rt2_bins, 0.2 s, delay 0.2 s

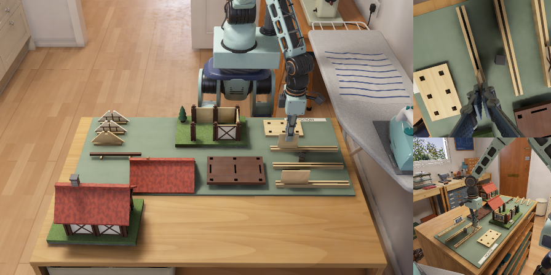R 485 165 80, 2 1 -100, 100 1 2, 3. Base. Camera 1638 -92 1069, -75 -2 -66, -2 100 0

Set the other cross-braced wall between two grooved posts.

0 126 114 154 128 128 100 255 128 128 128
